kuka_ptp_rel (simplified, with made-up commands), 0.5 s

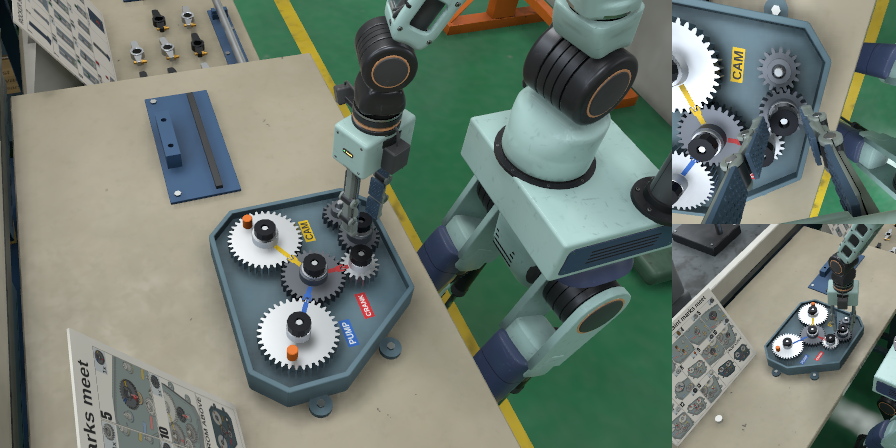R joints -12 9 -20 145 6 26 -127, 299 -32 101, 0 0 -100, -91 -41 1, 40. Torso joints 405. Base. Camera 605 551 828, -27 -60 -75, -94 34 7

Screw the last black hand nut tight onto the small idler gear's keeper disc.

GRIP(18.2)
